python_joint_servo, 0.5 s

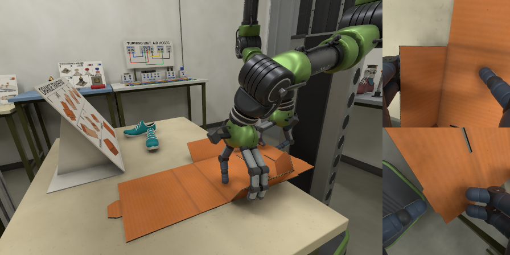R joints -57 -14 90 15 -68 81, 276 21 778, 46 -10 -88, 74 -51 44, 44, tips 0 -31 130, 12 30 130, -12 30 131. L joints -10 12 68 28 -73 80, 548 121 812, 20 20 -96, -16 -96 -24, 87, tips 0 53 146, 12 -51 147, -12 -52 147. Torso joints 758. Base. Camera 843 359 1086, -55 -77 -34, -80 59 -5
right.servo_j([-0.997, -0.239, 1.562, 0.267, -1.188, 1.415])
right.gripper.move(0.044)
right.move_thumb(0.000, -0.031, 0.130)
right.move_index(0.012, 0.030, 0.130)
right.move_middle(-0.012, 0.030, 0.131)
left.servo_j([-0.178, 0.201, 1.193, 0.481, -1.281, 1.397])
left.gripper.move(0.087)
left.move_thumb(0.000, 0.053, 0.146)
left.move_index(0.012, -0.051, 0.147)
left.move_middle(-0.012, -0.052, 0.147)
torso.move(0.758)
base.move(0.000, 0.000, 0.000)

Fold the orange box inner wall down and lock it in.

right.servo_j([-0.920, -0.232, 1.607, 0.263, -1.252, 1.352])
right.move_thumb(0.000, -0.032, 0.130)
right.move_middle(-0.012, 0.031, 0.131)
left.servo_j([-0.191, 0.206, 1.165, 0.458, -1.254, 1.409])
left.gripper.move(0.098)
left.move_thumb(0.000, 0.065, 0.144)
left.move_middle(-0.012, -0.051, 0.147)
